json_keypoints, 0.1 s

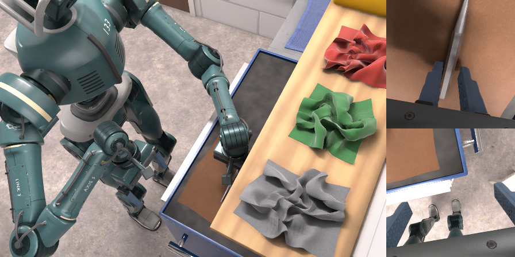R 365 -195 520, 26 -2 -96, 0 -100 2, 110. L 527 -21 413, 0 0 -100, -100 1 0, 22. Base. Camera 736 -403 1417, -34 39 -86, 86 49 -12
{"right": {"points": [333.5, -192.8, 635.4, 365.4, -129.7, 518.7, 364.9, -259.7, 520.7]}, "left": {"points": [526.7, -21.3, 533.4, 505.8, -20.5, 413.4, 547.8, -20.9, 413.4]}, "base": [0.0, 0.0, 0.000]}

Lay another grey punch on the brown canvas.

{"right": {"points": [333.3, -192.8, 635.5, 365.3, -129.7, 518.8, 364.7, -259.7, 520.8]}, "left": {"points": [526.4, -16.3, 557.4, 507.6, -15.7, 437.0, 549.5, -15.8, 437.8]}}
